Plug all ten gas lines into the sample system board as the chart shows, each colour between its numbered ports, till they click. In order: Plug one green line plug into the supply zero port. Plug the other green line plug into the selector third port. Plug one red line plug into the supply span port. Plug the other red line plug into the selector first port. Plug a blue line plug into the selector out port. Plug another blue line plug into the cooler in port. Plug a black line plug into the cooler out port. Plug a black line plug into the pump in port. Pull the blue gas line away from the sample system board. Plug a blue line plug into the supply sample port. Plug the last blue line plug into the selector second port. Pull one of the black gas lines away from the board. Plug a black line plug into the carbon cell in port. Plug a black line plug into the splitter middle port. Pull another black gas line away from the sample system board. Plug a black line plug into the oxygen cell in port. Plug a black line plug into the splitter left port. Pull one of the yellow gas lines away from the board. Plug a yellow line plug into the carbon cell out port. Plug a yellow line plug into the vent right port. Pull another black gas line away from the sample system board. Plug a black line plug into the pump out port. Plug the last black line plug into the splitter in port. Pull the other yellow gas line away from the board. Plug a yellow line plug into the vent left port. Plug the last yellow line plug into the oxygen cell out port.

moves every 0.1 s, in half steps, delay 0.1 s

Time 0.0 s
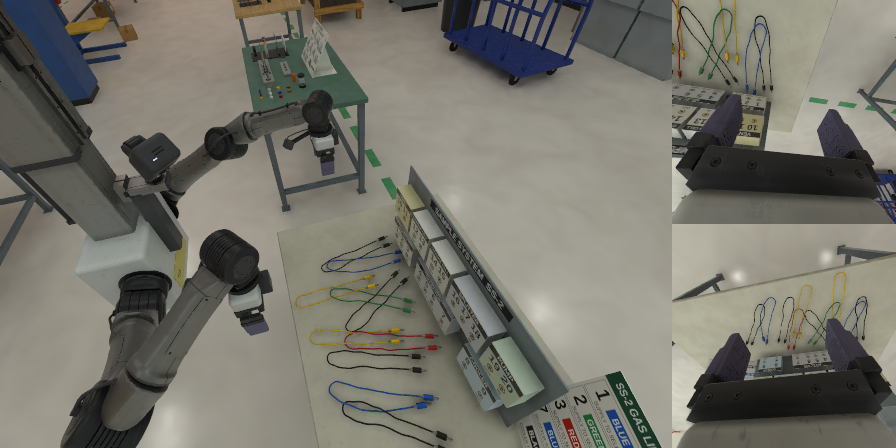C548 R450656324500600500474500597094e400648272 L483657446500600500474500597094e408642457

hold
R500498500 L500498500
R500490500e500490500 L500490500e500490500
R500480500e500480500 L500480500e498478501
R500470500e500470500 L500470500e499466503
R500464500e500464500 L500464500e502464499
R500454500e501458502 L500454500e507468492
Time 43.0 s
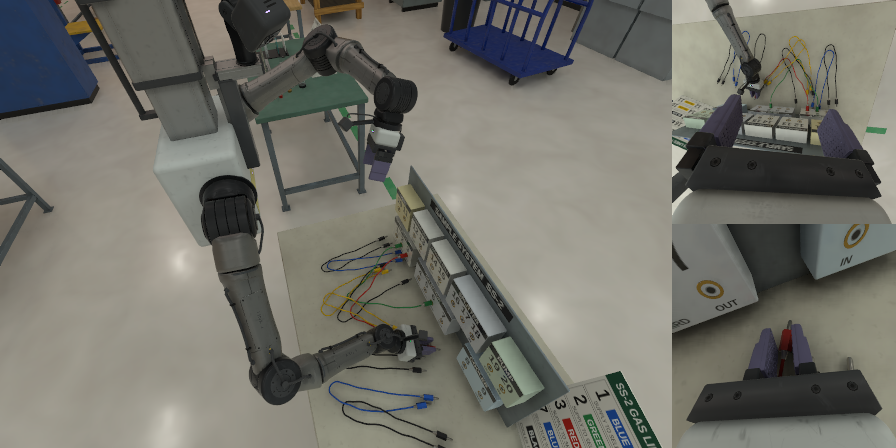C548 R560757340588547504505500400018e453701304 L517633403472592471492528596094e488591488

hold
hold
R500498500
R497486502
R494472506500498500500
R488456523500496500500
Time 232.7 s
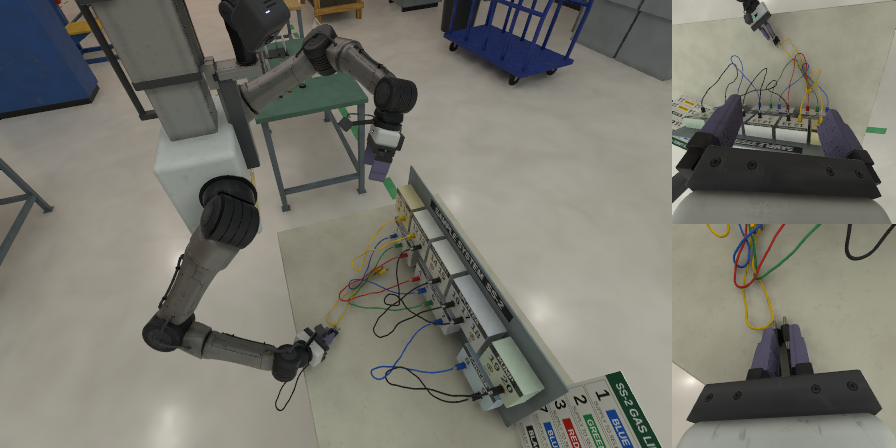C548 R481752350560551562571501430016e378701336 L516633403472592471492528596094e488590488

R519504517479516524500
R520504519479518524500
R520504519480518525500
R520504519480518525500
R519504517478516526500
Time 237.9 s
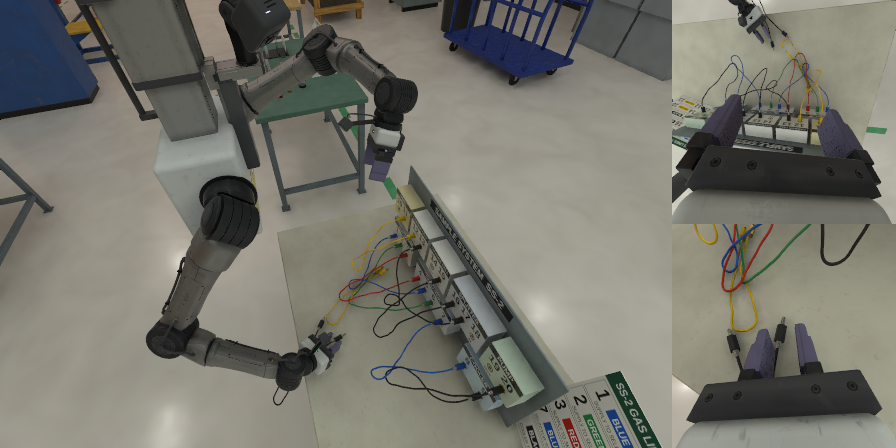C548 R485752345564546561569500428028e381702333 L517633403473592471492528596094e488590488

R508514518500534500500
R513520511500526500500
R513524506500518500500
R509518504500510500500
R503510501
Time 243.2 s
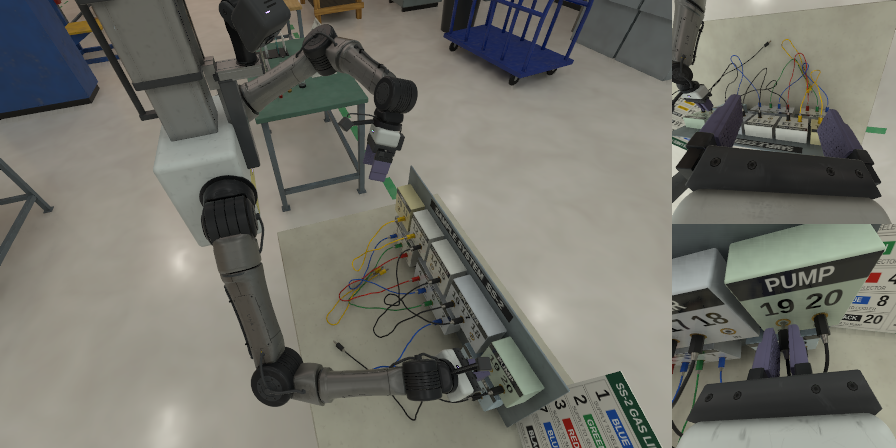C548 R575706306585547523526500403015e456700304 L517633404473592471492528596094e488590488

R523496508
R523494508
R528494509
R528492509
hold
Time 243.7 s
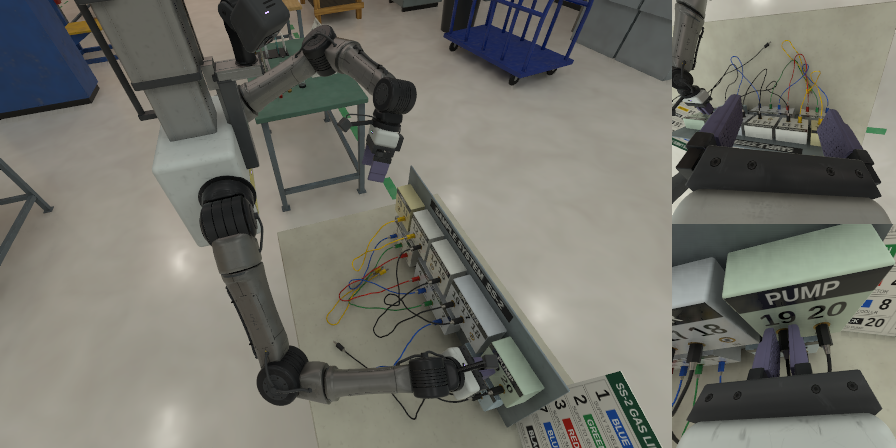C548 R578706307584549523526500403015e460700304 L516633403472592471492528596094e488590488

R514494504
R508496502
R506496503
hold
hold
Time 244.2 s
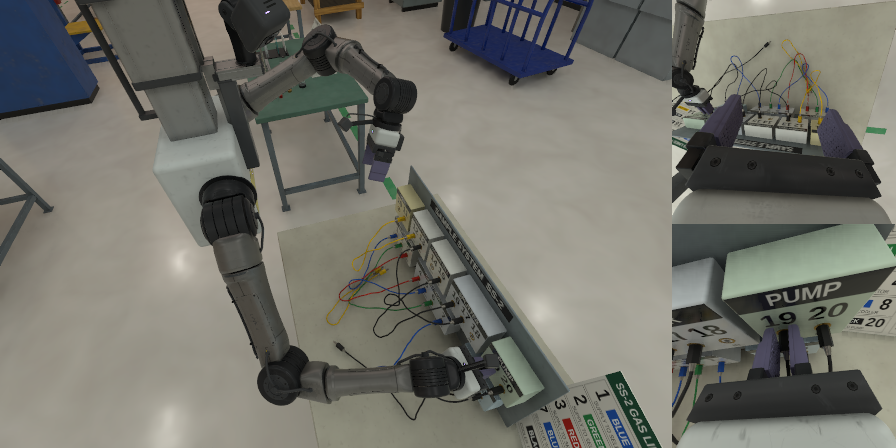C548 R578706307584548523526500403015e459700304 L516633403472592471492528596094e488590488

hold
R504498502501500497510
R500500500501500497507
hold
hold
hold
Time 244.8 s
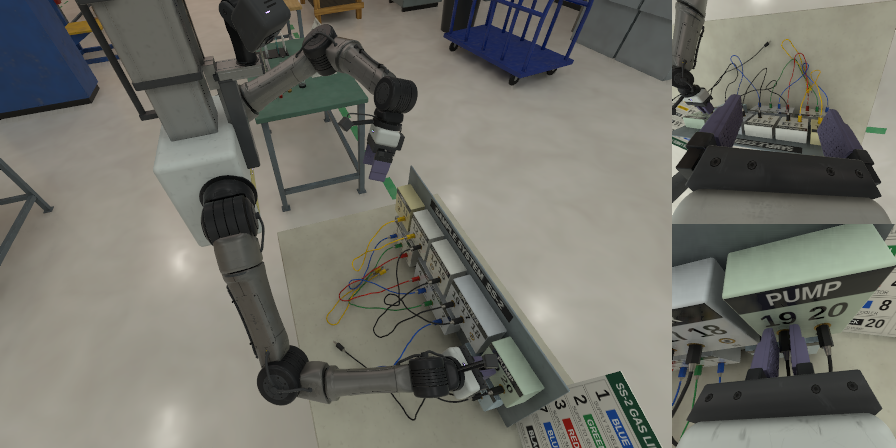C548 R578706307585548523526500403021e459700304 L517633404472592471492528596094e488590488

R497498499502500499510
R490486499
R480474497500498500500
R460472502500488500500e469494481
R439480510499476498500e452492477
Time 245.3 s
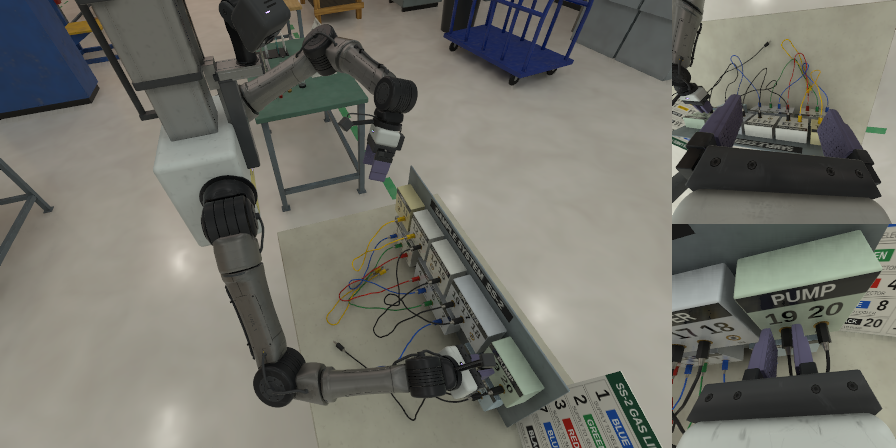C548 R575703307585547524527500404025e457699303 L517633404472592471492528596094e488590488

R421500519500468500500e439494477
R414516526500464500500e433498483
R411528530500462500500e433504492
R411534530500460500500
R413540529500460500500
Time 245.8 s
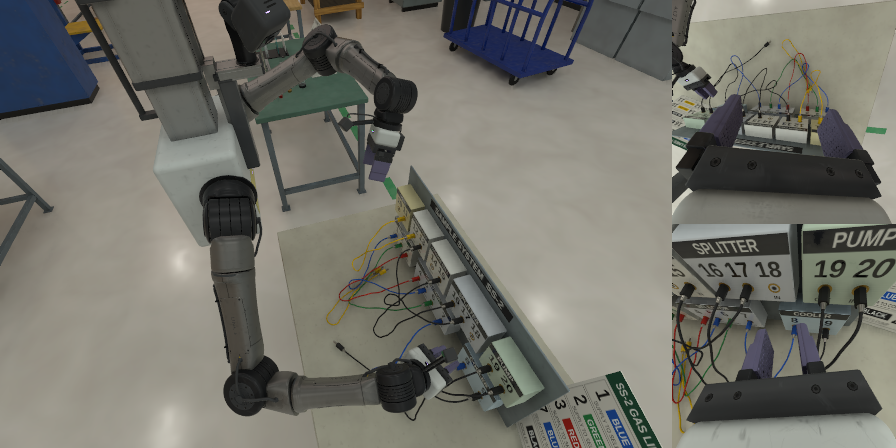C548 R554705313574547548555500416031e441699299 L517633404472592471492528596094e488591488

R415542528500460500500
R415546528500460500500
R415546525503460501500
R415546525503460501500
R414546526500460500500
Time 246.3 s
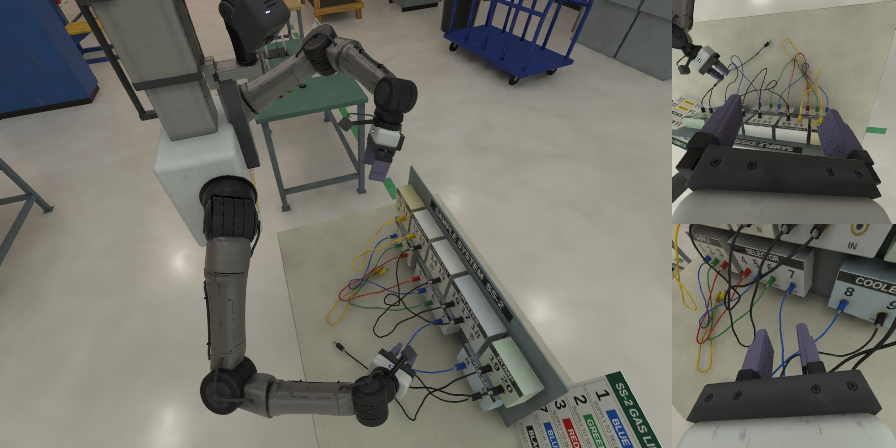C548 R531716321553547571580500441031e427700300 L517633404472592471492528596094e488590488

R413548524500460500500e465502506
R413548524500460500500e467500507
R414548523500460500500e471496502
R416550522501460502500e475494500
R424560520501460502500
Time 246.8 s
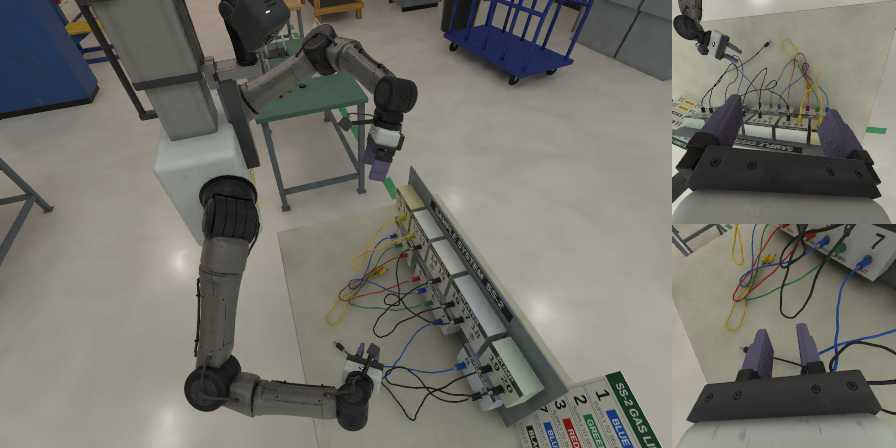C548 R509728328525547585596499473031e418699301 L517633403472592471492528596094e488590488

R435570519500460500500
R452580513500462500500
R468582509498466501500
R484568509498480501500
R494546510
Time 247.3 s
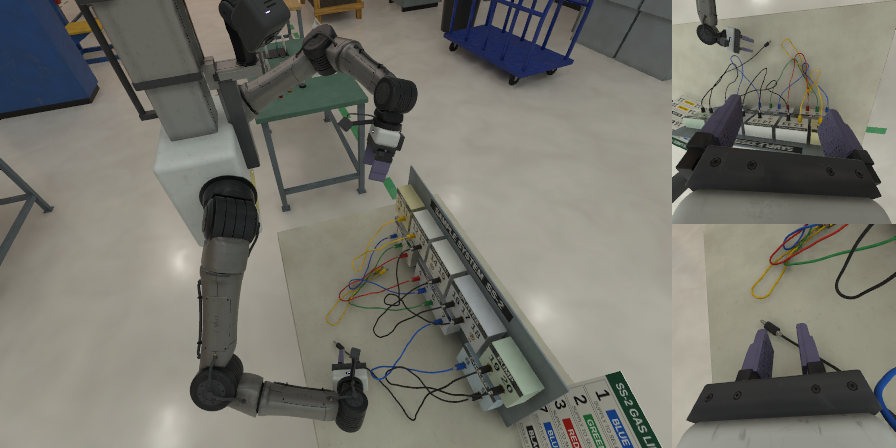C548 R495748332496547588600500505031e420700302 L517633403473592471492528596094e488590488

R497526506
hold
hold
hold
R499506510
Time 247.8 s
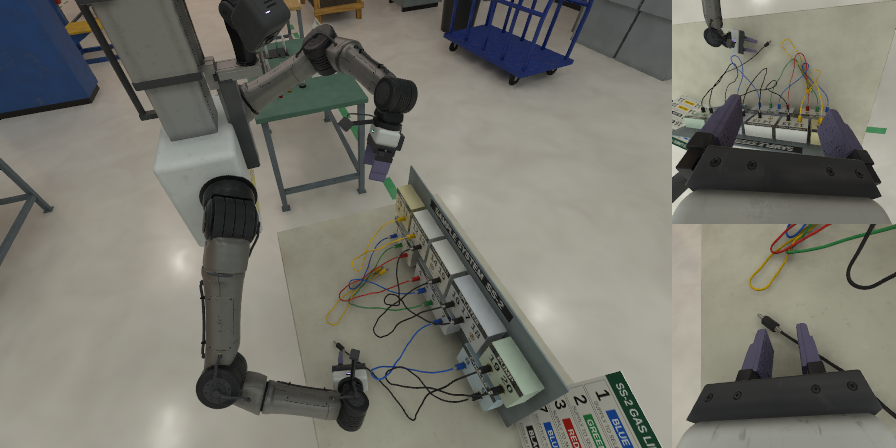C548 R495752333495547588600500506031e422702303 L517633403473592471492528596094e488590488

R499512519500502500500
R500518528500504500500
R499520526
R498516517
hold
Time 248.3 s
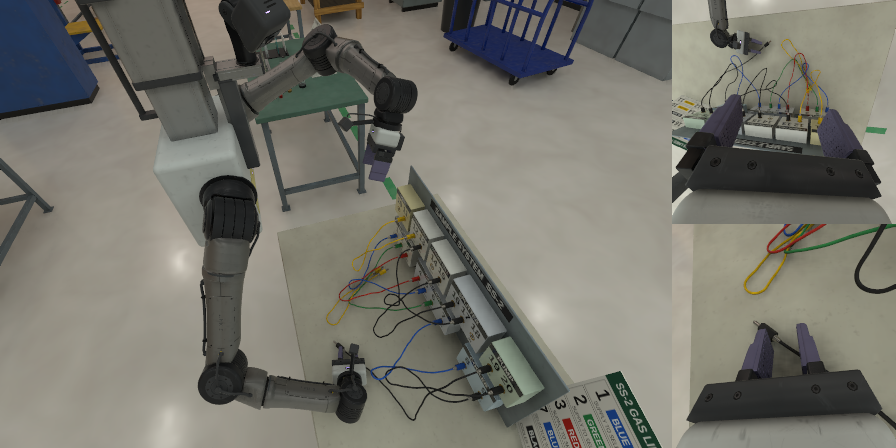C548 R495756338496547588600500504031e421704306 L517633404472592471492528596094e488590488

R500502500
R500502500500500500468
hold
R500500500
hold
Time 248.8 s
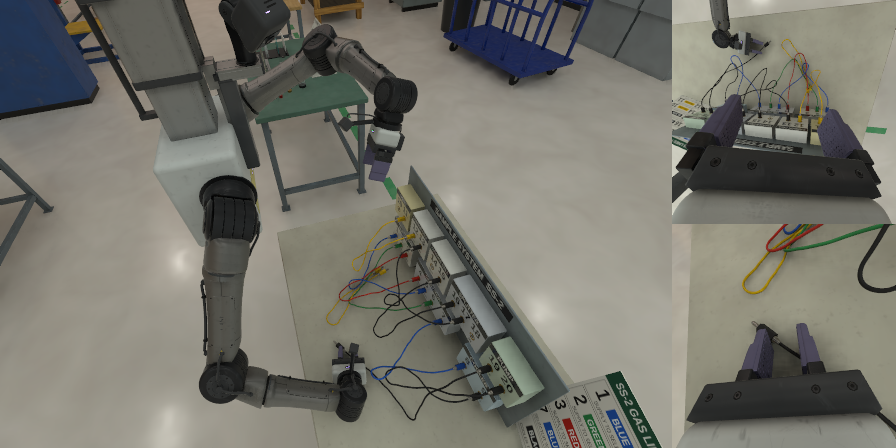C548 R495757339496547588600500504032e421705307 L517633404472592471492528596094e488590488

hold
hold
hold
hold
R499498498500502500500
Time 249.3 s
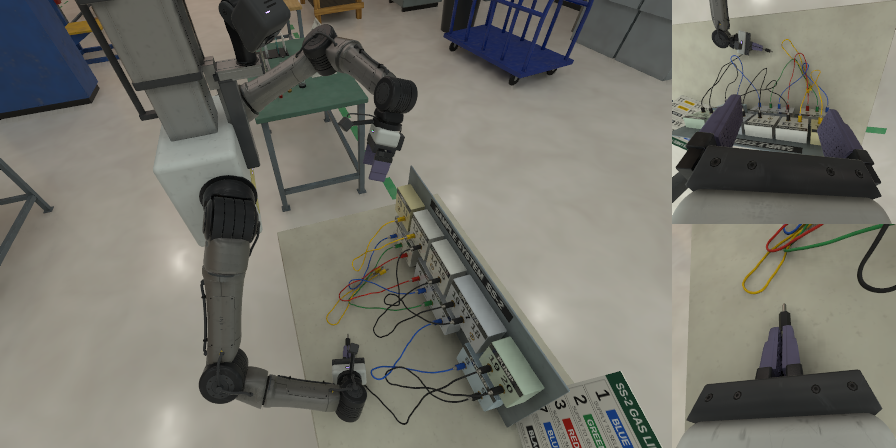C548 R495757338496547588600500504003e421705307 L517633403472592471492528596094e488590488

R496492489500510500500
R493488476500520500500e466498505
R488490463500528500500
R486496455500534500500
R485498449500536500500
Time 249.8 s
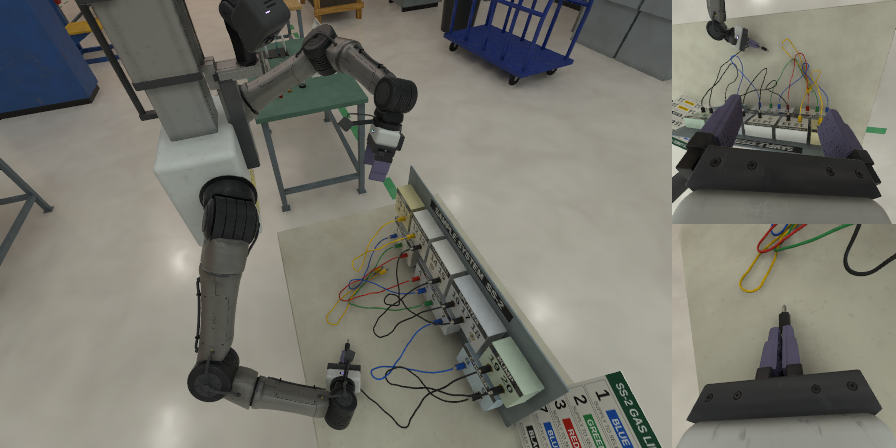C548 R493755333510547588599500488003e415704307 L517633404472592471492528596094e488591488

R486498448500536500500
R488500454500530500500
R489500465500524500521
R494500481500514500500
R499500494
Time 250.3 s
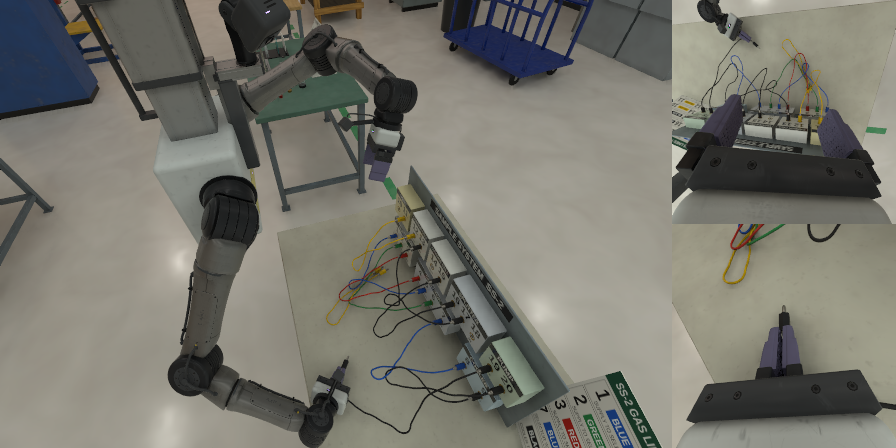C548 R489755321534547582592500462003e404702310 L517633403472592471492528596094e488591488

hold
hold
hold
hold
hold
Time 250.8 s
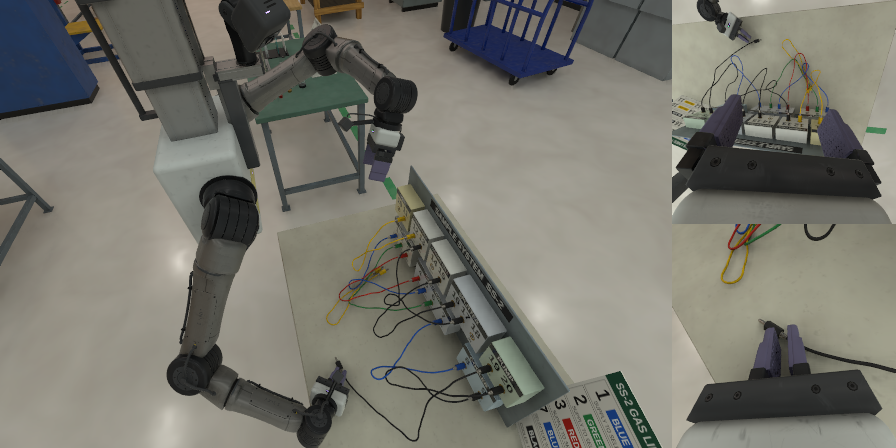C548 R489755321534547581592500461017e403702310 L517633403472592471492528596094e488591488

hold
hold
hold
hold
hold
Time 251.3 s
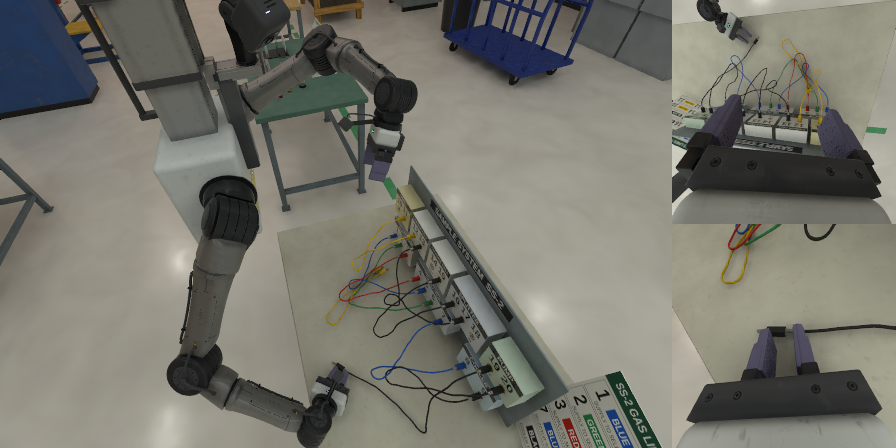C548 R489755321534547581592500461024e403702310 L517633403472592471492528596094e488590488

hold
hold
hold
hold
R501496502500492500504
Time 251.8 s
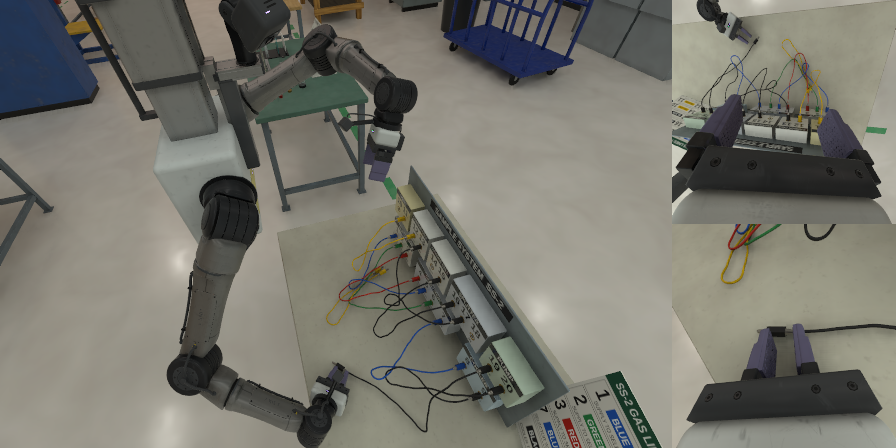C548 R490755321534547581592500461024e403702310 L517633403472592471492528596094e488591488

R504492502500484500500
R505490504500474500500
R503492505500466500500
R502494503500462500500
R502494503500460500500
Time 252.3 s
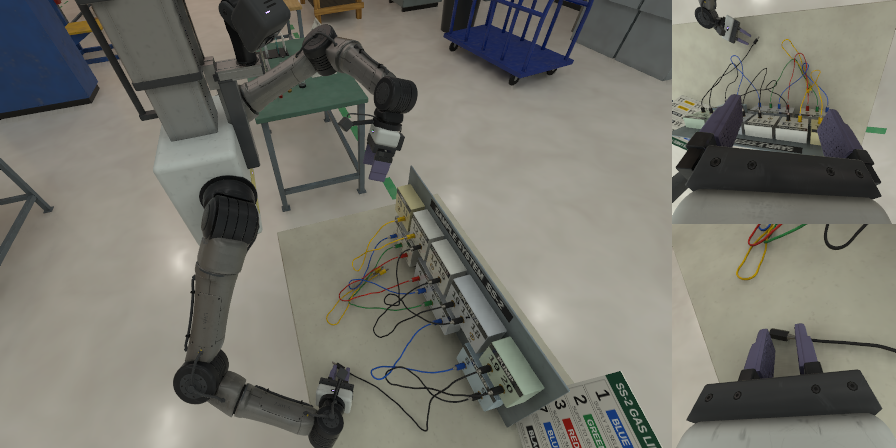C548 R490753322516547587598500482028e409701306 L517633403472592471492528596094e488590488

R502496503500460500500
R502498503500462500500
R502498503500462500500
R504498502500462500500e554498490
R505500502500460500500
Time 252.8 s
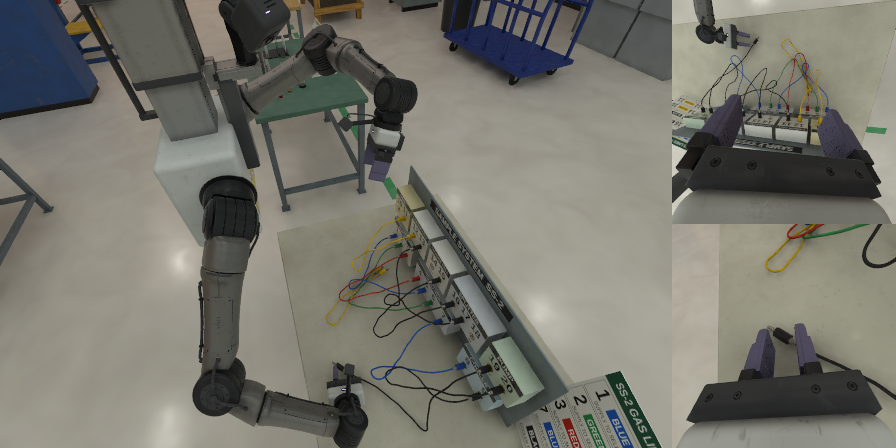C548 R491752323485547587599500517028e423698299 L517633403472592471492528596094e488590488

R505500504500460500500e561478474
R504500502500462500500e564462463
R503500498500462500500e566460467
R504500500500466500500e562468479
R504500502500470500500e550476487
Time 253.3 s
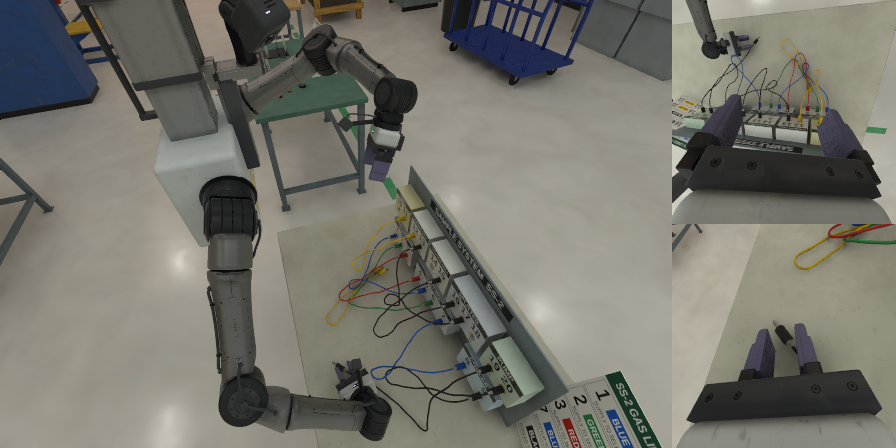C548 R492752323455547576586500550028e439692292 L517633403473592471492528596094e488590488

R502500499500482500500
hold
hold
hold
hold
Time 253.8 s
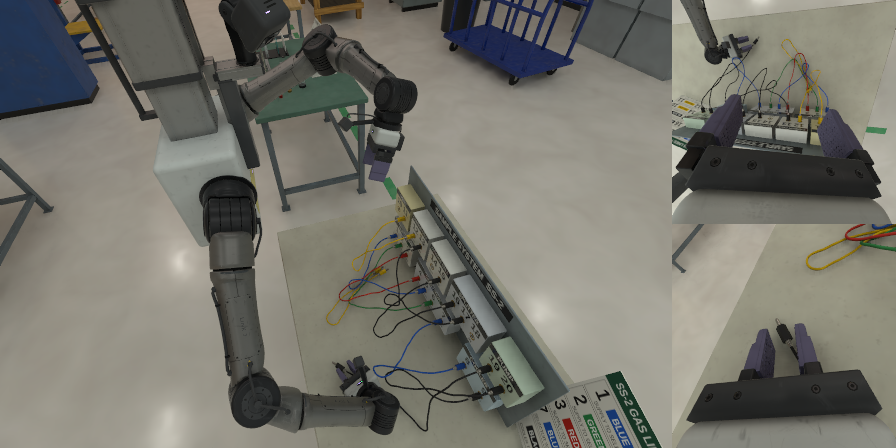C548 R492752323448547571580500559028e446689291 L517633403472592471492528596094e488590488

hold
R495508507
R489514513
R485520518
R485520518
R491514512
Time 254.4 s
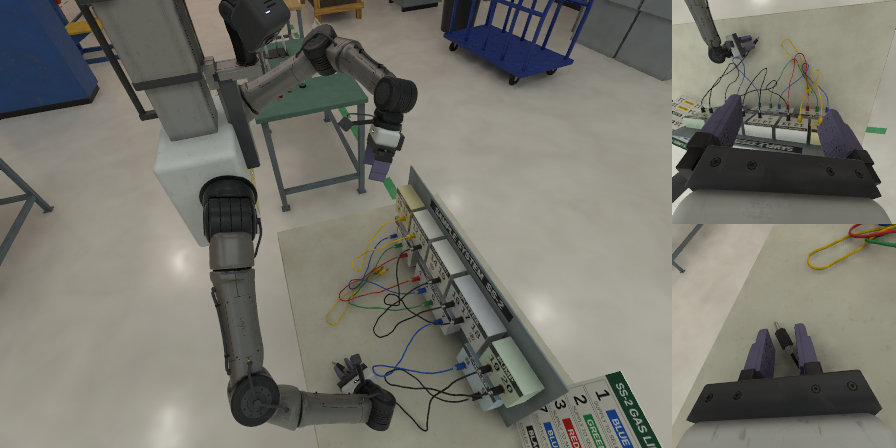C548 R490755326448547571580500559028e445691292 L517633403472592471492528596094e488590488

R498508505
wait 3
R499500498500500500472
hold
R500500500
hold
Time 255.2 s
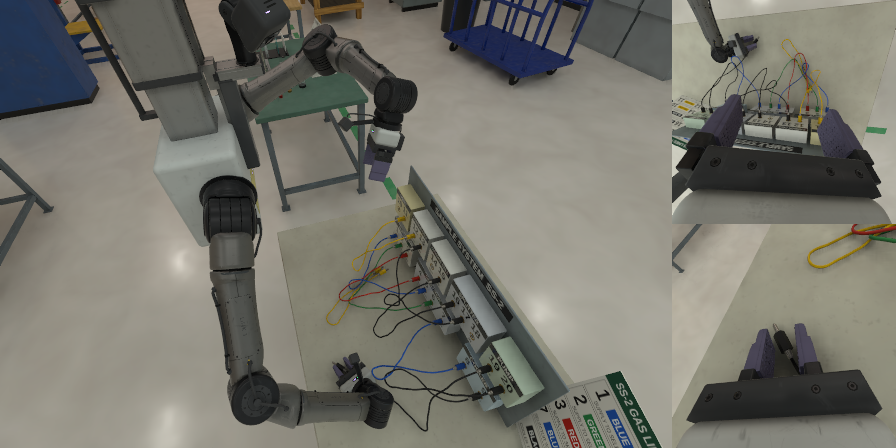C548 R489757327448547571581500559028e444692293 L517633403472592471492528596094e488590488

hold
hold
hold
hold
hold
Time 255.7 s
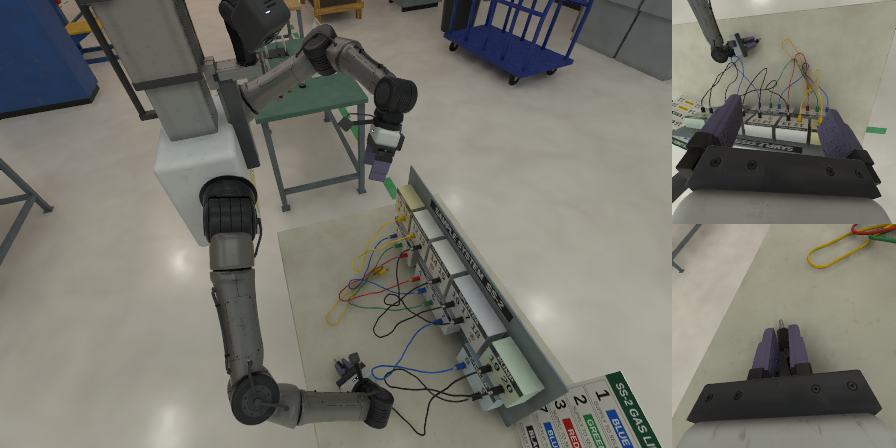C548 R489757327448547571581500559015e444692293 L517633403472592471492528596094e488590488

hold
hold
hold
hold
R496486498498502501500
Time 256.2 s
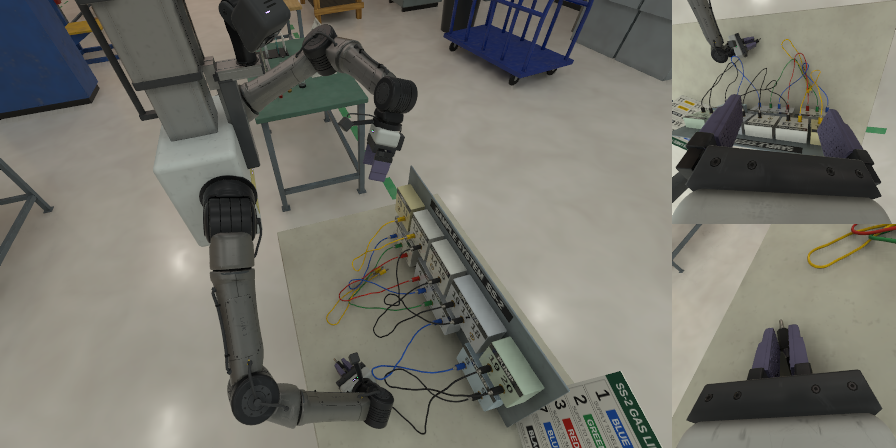C548 R489757327448547571581500559015e444692293 L517633403472592471492528596094e488590488

R495468491498508501500
R496452481500520500500
R500444472502532499500
R505446465500538500500
R513450458500540500500
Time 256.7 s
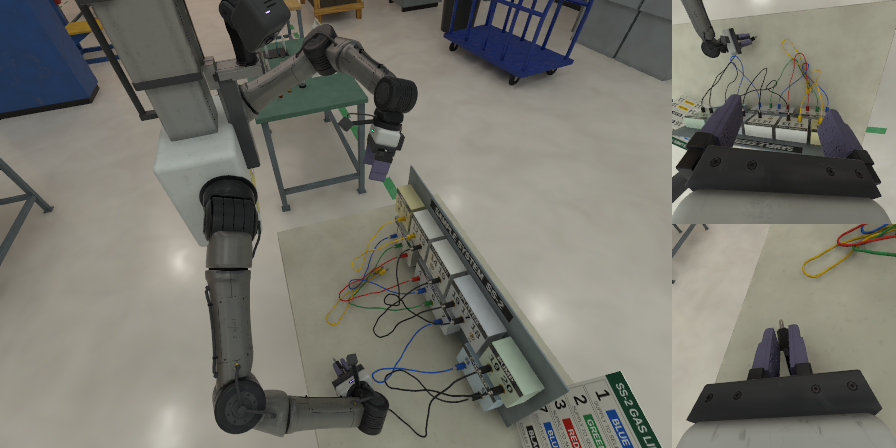C548 R489748324458547577588500548015e437685287 L517633403472592471492528596094e488591488

R518452455500538500500
R519452457502538499500
R527452462502538499500
R534452467501538502500
R542450474501538502500
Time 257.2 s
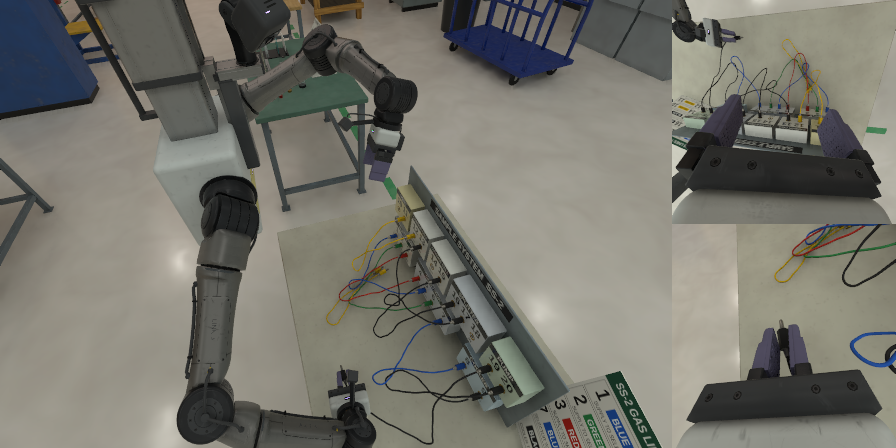C548 R493735313488547587599499514015e426677282 L516633403472592471492528596094e488591488

R545450479500538500500
R549452486500538500500
R554454490502538499500
R558456492502538499500
R560458496499538498500
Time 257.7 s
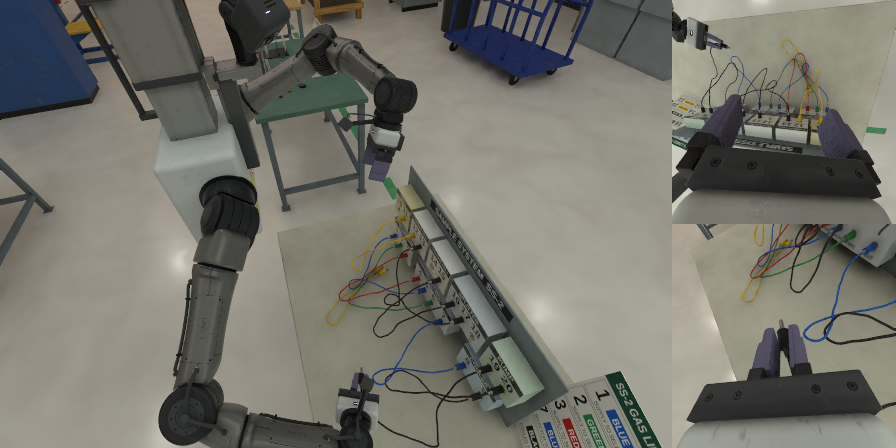C548 R506722307518547586598500480014e421675282 L517633403472592471492528596094e488591488

R562462504499538498500
R564466507500538500500
R565470514500538500500
R565476518500538500500
R564482523500540500500
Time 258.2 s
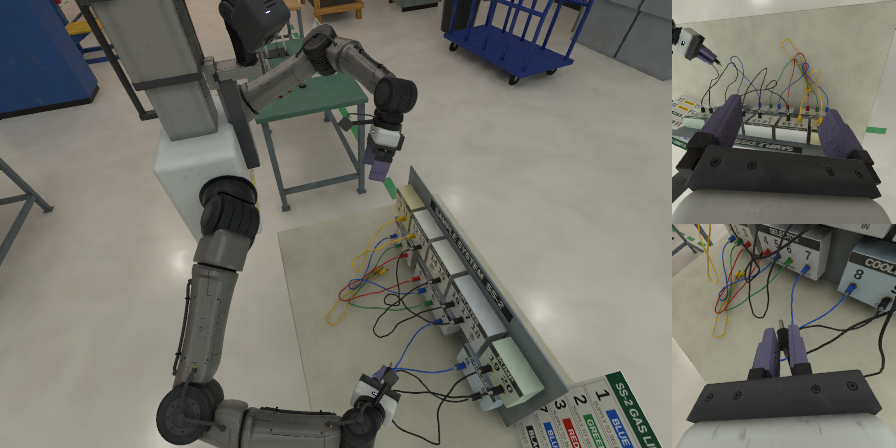C548 R522712308546547575585500447014e421674282 L517633403472592471492528596094e488590488

R563486526499540498500
R564490528499538498500
R561490527500536500500
R550492522500530500500e547442473
R537494516500524500500e549432472
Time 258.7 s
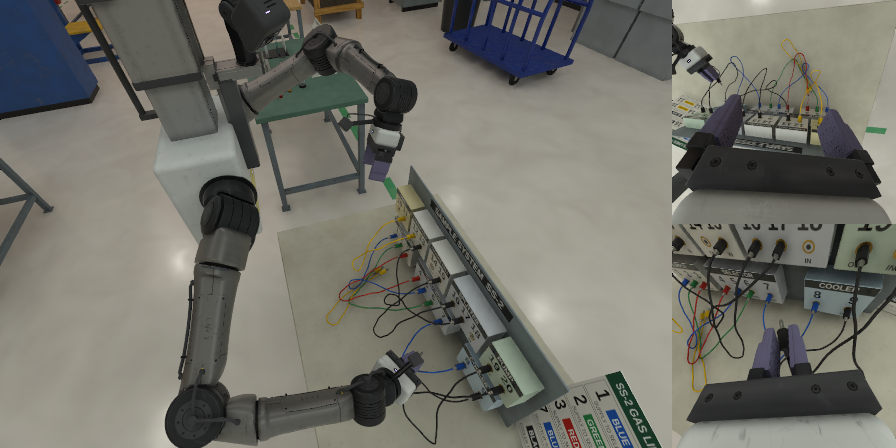C548 R540708314569547555562500421014e428670278 L517633404472592471492528596094e488590488

R532496507498522501500e558412472
R529496511498518501500e574398476
R522492515500512500500e535468494
R518496515502510499500e488562516
R518502511500514500500
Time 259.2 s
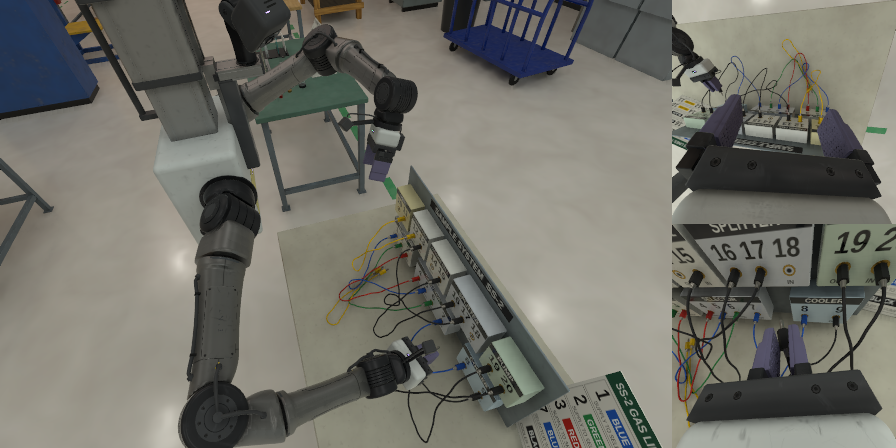C548 R548706318578547541547500412014e442652273 L517633403473592471492528596094e488591488

R519500510500514500500
R522496506500512500500
R518498508500512500500
R525498511500514500500
R541496520500518500500
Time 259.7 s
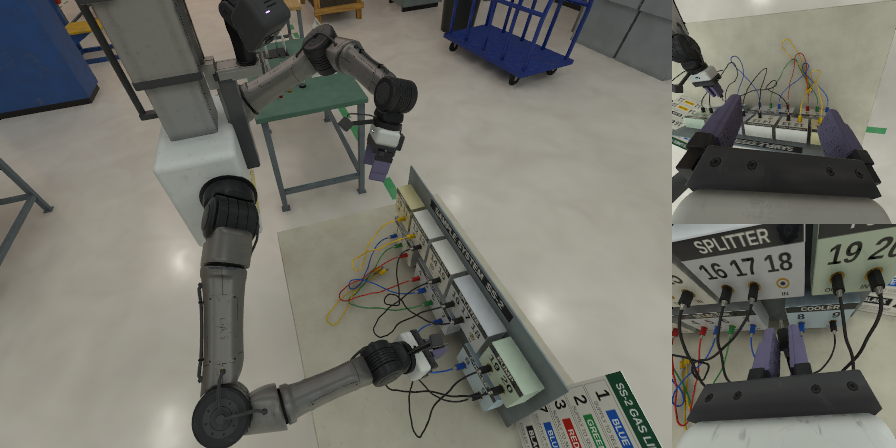C548 R553706320582547532536500407014e438673280 L517633403473592471492528596094e488590488

R555494524500518500500
R551500521
R535504512
R515504503
hold
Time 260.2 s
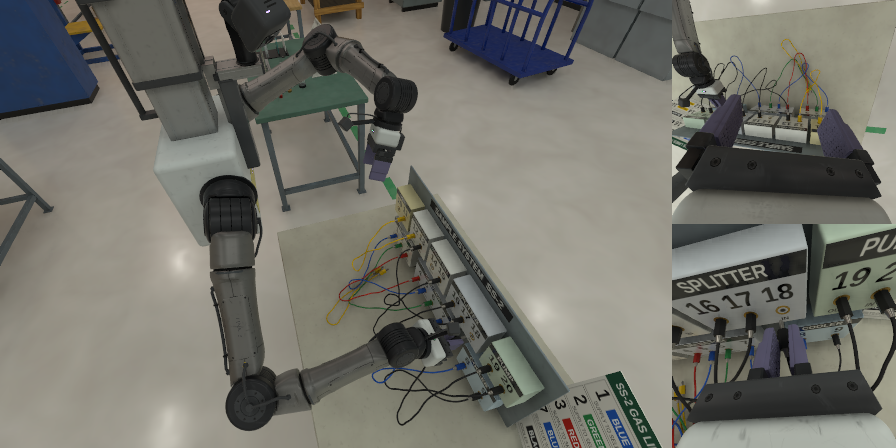C548 R565706325585547523526500404014e447687290 L517633404473592471492528596094e488590488

hold
hold
hold
hold
R510500501500508500500
R517502502500514500500
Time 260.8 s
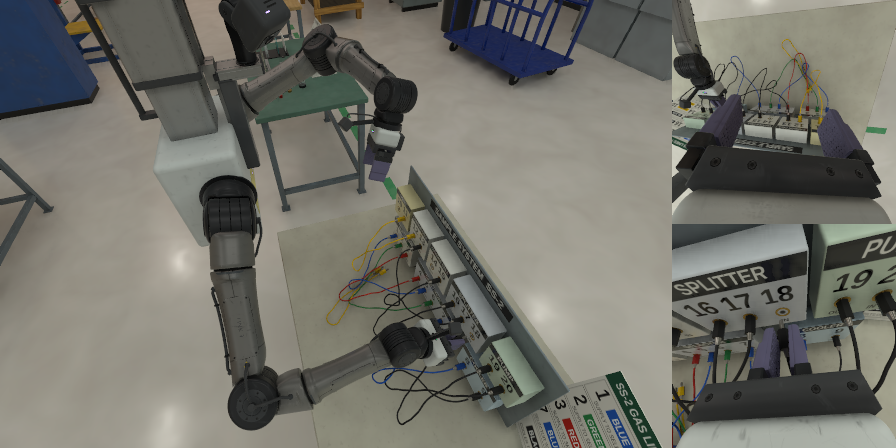C548 R565706325585547523526500404014e448688290 L517633403472592471492528596094e488590488

R519502505500512500500
R515500503
R515498503
R517498506
R523496508
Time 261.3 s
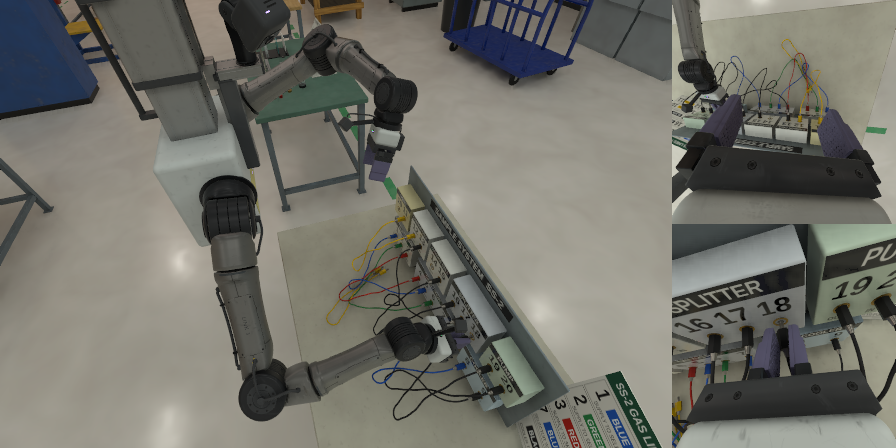C548 R569706325586547517520500402014e451693295 L516633403472592471492528596094e488590488

R526494508
R525492507e522496502
R527492508
R527492508
hold
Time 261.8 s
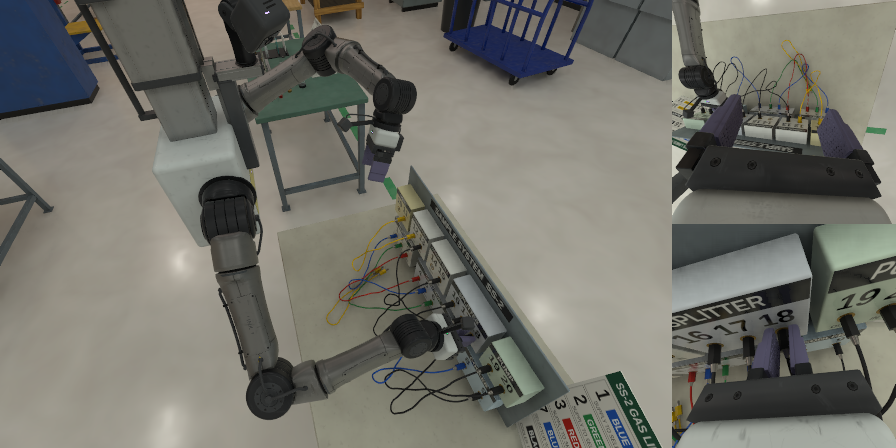C548 R572706326586549517519500402015e455693296 L516633403472592471492528596094e488591488

R515494503
R508496502
R507496501
hold
hold
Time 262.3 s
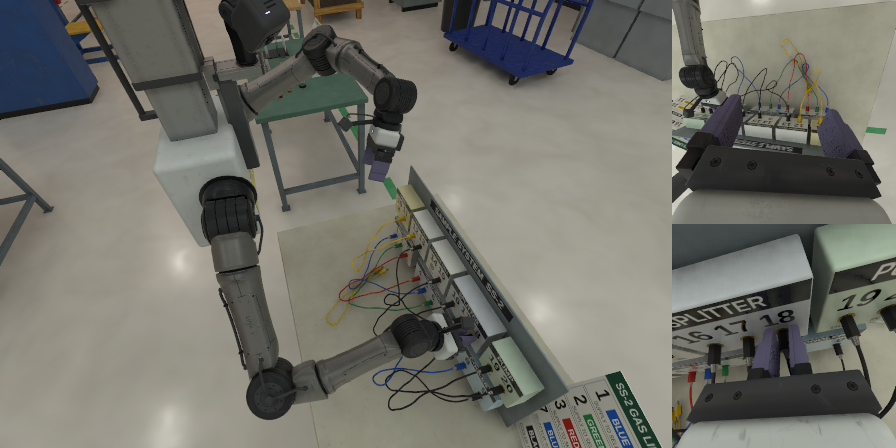C548 R572706326586548517519500402015e455693296 L516633403472592471492528596094e488591488

R505498502501500497510
R500500500501500497507
hold
R500500500501500497500
hold
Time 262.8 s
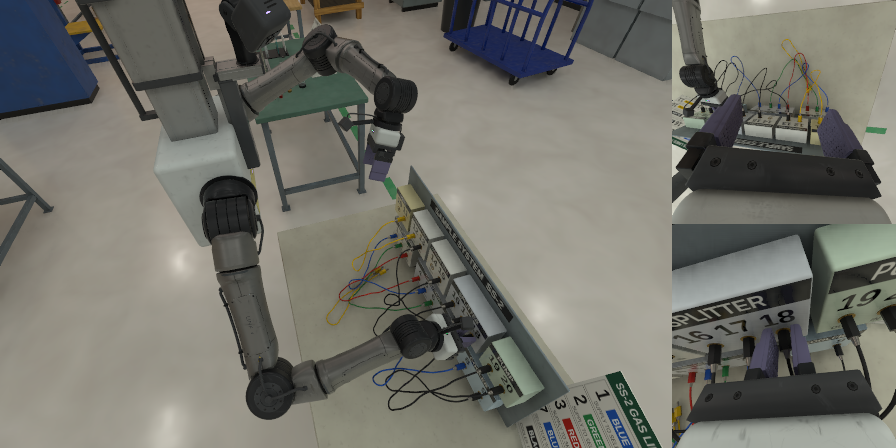C548 R572706326586547517520500402023e454693296 L517633404472592471492528596094e488591488

R498498501
R492484498500500500504
R482472496
R463472500500496500500
R445484513500490500500
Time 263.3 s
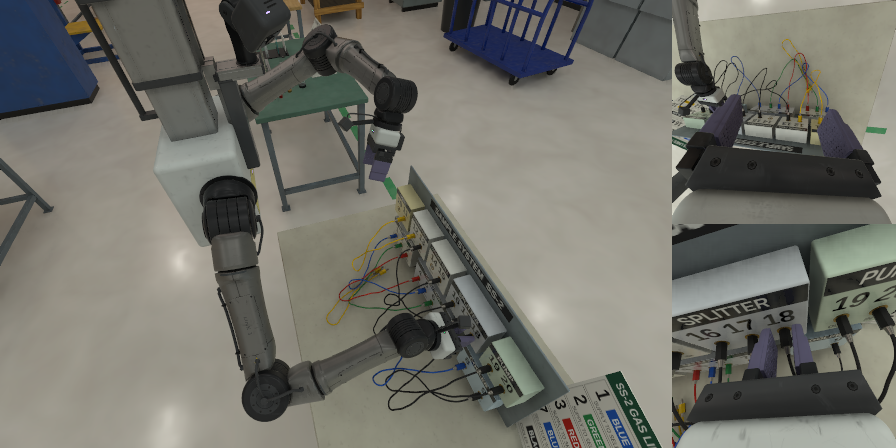C548 R570702326587547517520500402022e453692295 L517633403473592471492528596094e488591488

R423508526500486500500
R408530536500482500500e423490482
R403548539500480500500e419490486
R404554538500480500500e421488490
R407556539500480500500e424488492
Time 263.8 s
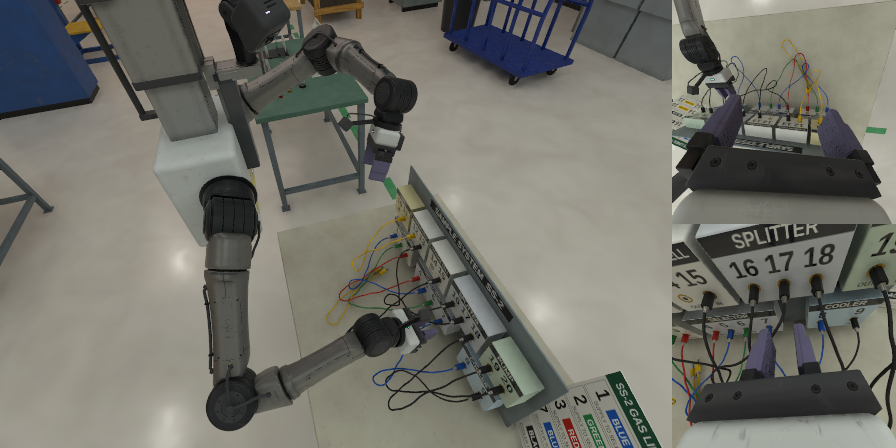C548 R548708334583547530534499406026e436689290 L517633403472592471492528596094e488591488

R405558540500480500500e432482493
R405558540500480500500e438478492
R404558538500480500500e444472490 L500500500
R406560537501480502500e453470490
R406558537501480502500e462470489
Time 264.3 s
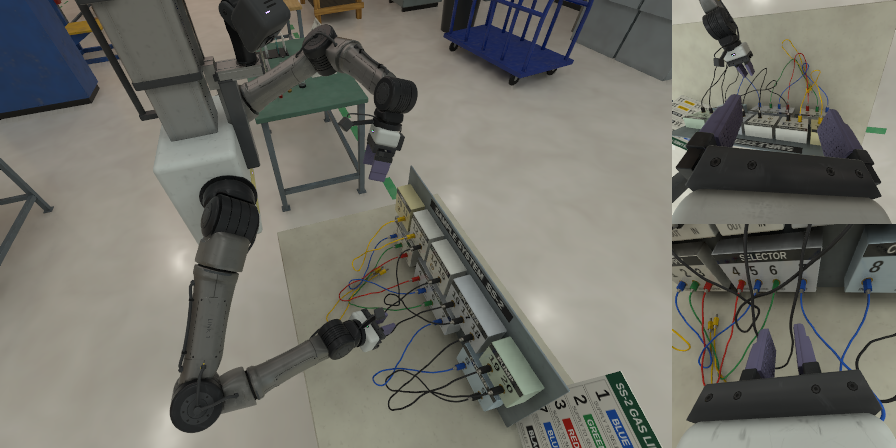C548 R523723345577547544550499413026e417685289 L517633404472592471492528596094e488591488

R406558537500480500500
R404558538500480500500
R404558538500480500500
R409558538500482500500
R417560536501484502500
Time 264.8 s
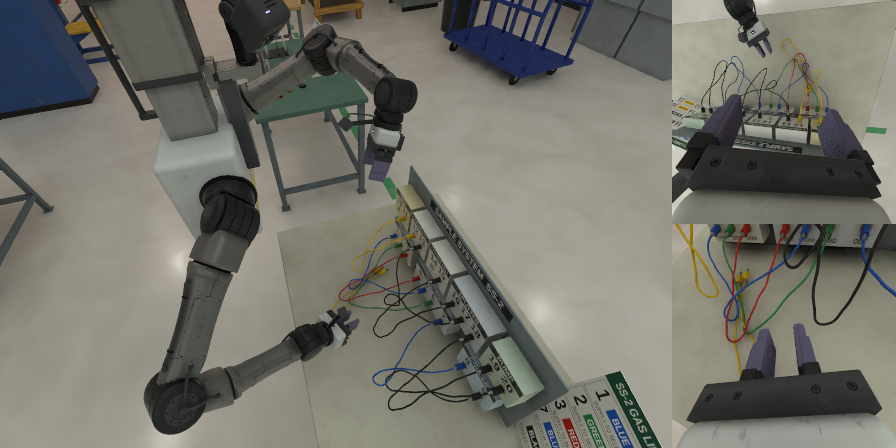C548 R498739356568547557565499424026e409679287 L517633404472592471492528596094e488590488

R432560534501486502500
R463552523500490500500
R492542514
R503524505
hold
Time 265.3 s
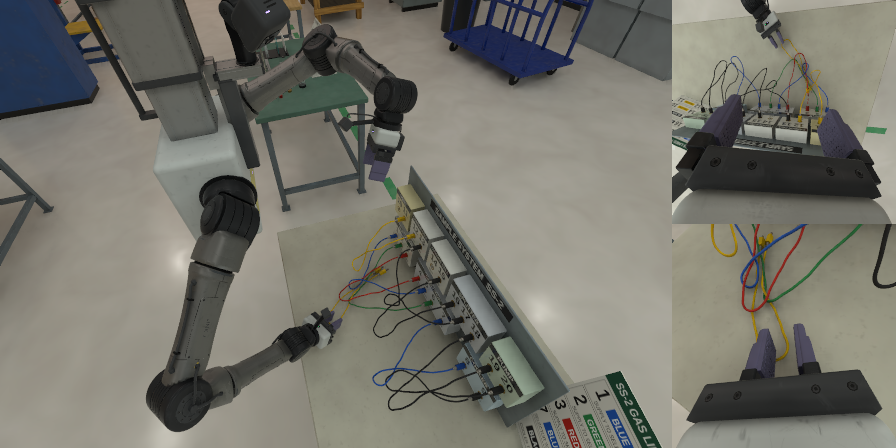C548 R487752362563546562571500429026e409681288 L517633404472592471492528596094e488590488

hold
hold
R505506504
R509514508
R511518512
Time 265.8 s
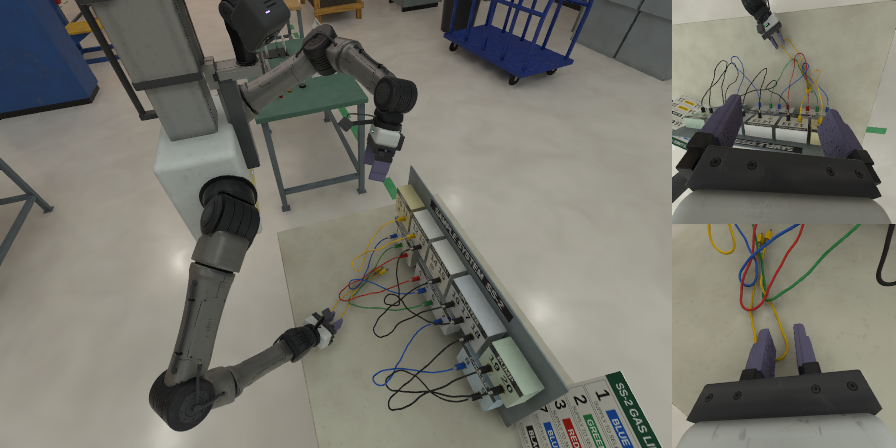C548 R487753363563547562571500429026e410682289 L517633403472592471492528596094e488590488

R511518512
R507516508
R504508502
hold
hold
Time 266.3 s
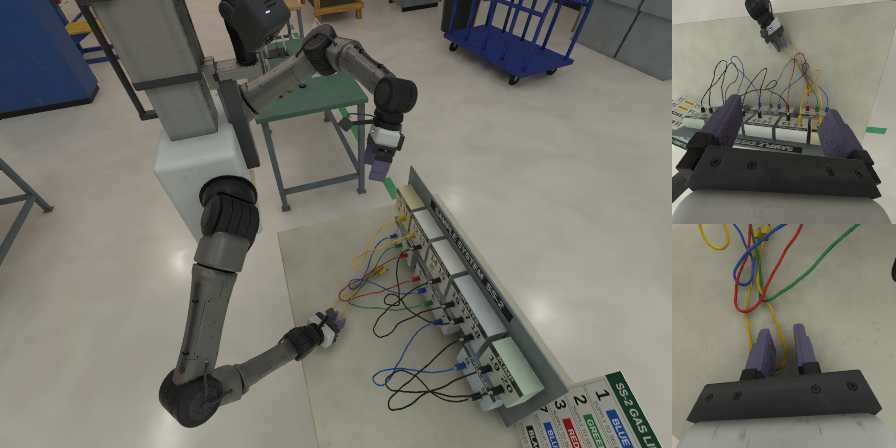C548 R489757365563547562571500429026e413686291 L517633404472592471492528596094e488590488

R500502500500500500497
hold
R500500500
hold
R500500500500500500497
hold
